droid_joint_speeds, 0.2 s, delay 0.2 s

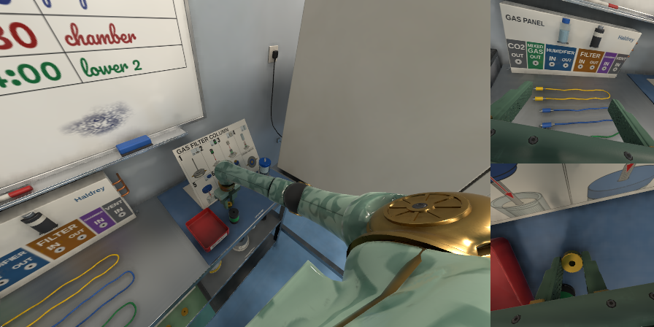R joints 45 24 -43 63 74 -103 -137, 529 -268 30, 0 0 -100, 18 -98 0, 28. L joints -15 103 -48 130 94 66 128, 359 409 211, 94 -12 -31, -12 -99 0, 110. Torso joints 392. Base. Head -37 40. Camera 116 -51 658, 61 -46 -64, -60 -80 0

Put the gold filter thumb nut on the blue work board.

[0.00, -0.01, 0.00, -0.01, 0.00, 0.00, 0.00, 0.80, 0.00, 0.00, 0.00, 0.00, 0.00, 0.00, 0.00, 0.00, 0.000, 0.000, 0.000, 0.00, 0.00, 0.00]
